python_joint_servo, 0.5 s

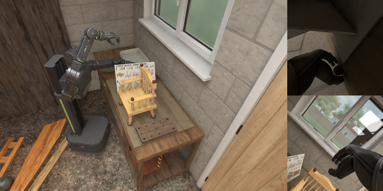R joints 152 17 -87 53 116 -74 17, 449 -9 668, 39 28 -88, 70 52 48, 21, tips 12 23 104, 18 56 105, 3 57 105, -11 57 102, -23 58 92. L joints 78 45 -96 40 124 -17 -95, 742 465 29, 59 49 -64, -64 77 0, 40, tips 13 -13 105, 20 -66 105, 5 -65 105, -8 -34 55, -18 -33 50. Torso joints 542. Base. Camera 792 -1165 1243, -8 73 -68, 99 12 2
right.servo_j([2.656, 0.293, -1.516, 0.931, 2.022, -1.298, 0.289])
right.gripper.move(0.021)
right.move_thumb(0.012, 0.023, 0.104)
right.move_index(0.018, 0.056, 0.105)
right.move_middle(0.003, 0.057, 0.105)
right.move_ring(-0.011, 0.057, 0.102)
right.move_little(-0.023, 0.058, 0.092)
left.servo_j([1.366, 0.782, -1.680, 0.706, 2.157, -0.302, -1.654])
left.gripper.move(0.040)
left.move_thumb(0.013, -0.013, 0.105)
left.move_index(0.020, -0.066, 0.105)
left.move_middle(0.005, -0.065, 0.105)
left.move_ring(-0.008, -0.034, 0.055)
left.move_little(-0.018, -0.033, 0.050)
torso.move(0.542)
base.move(0.000, 0.000, 0.000)

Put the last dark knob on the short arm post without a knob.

right.move_middle(0.003, 0.056, 0.105)
right.move_ring(-0.011, 0.056, 0.102)
left.servo_j([1.366, 0.782, -1.680, 0.705, 2.157, -0.303, -1.654])
left.gripper.move(0.022)
left.move_thumb(0.013, -0.023, 0.105)
left.move_index(0.020, -0.056, 0.105)
left.move_middle(0.005, -0.057, 0.105)
left.move_little(-0.017, -0.033, 0.049)
